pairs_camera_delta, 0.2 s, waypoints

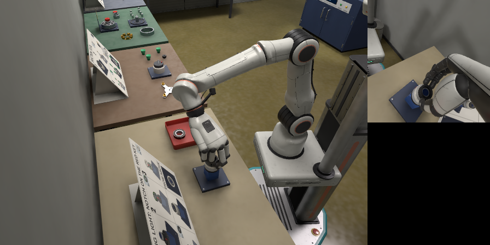R 111 134 1004, 2 74 67, 60 53 -60, 38, tips 21 35 177, 34 95 178, 9 94 178, -14 57 94, -30 55 85. Base. Camera 904, -2 -74 -67

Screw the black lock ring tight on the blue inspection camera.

position x=+1 y=+0 z=+0 rotation rx=+0.1 ry=+10.7 rz=+9.9 grip=-6 thumb thumb_x=+2 thumb_y=+10 thumb_z=-3 index index_x=-1 index_y=-1 index_z=-1 middle middle_x=+0 middle_y=-2 middle_z=-2 ring ring_x=+0 ring_y=+0 ring_z=-4 little little_x=+1 little_y=+1 little_z=-3 | base forward=-1 left=-1 turn_left=+0.0
